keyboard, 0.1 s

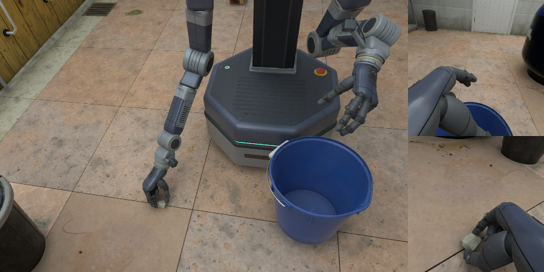R -259 1004 582, 21 90 -39, -89 1 -45, 16, tips 15 25 125, 15 69 126, 6 43 74, -10 40 67, -21 39 60. L 258 556 540, -67 72 -21, -13 17 98, 96, tips 15 12 123, 24 -105 124, 6 -106 125, -10 -40 66, -22 -39 60. Camera 1020, -7 74 66, 100 10 0

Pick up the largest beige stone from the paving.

R> x16 thumb 0 -2 -1 index 0 2 -1
